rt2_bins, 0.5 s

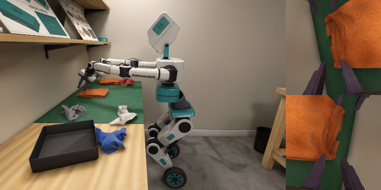R 775 -76 78, 54 23 -81, 81 12 57, 38. L 775 79 76, 55 -24 -80, -82 0 -57, 36. Base. Camera 172 1336 443, 6 -95 -31, -100 -7 2

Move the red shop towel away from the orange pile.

0 68 91 153 98 144 160 170 62 157 149 132 148 130 176 128 128 128
